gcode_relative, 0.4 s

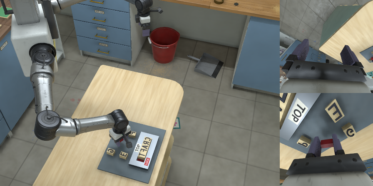R 350 -566 912, 0 0 -100, -89 -45 0, 35. L 600 19 1122, 0 0 -100, 0 -100 0, 94. Camera 260 -1530 2368, 13 65 -75, 98 -21 -1

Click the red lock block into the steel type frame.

T1 G91 G1 X45.7 Y-83.1 Z16.3 A-0.2 B-0.3 C-37.8 S0.0
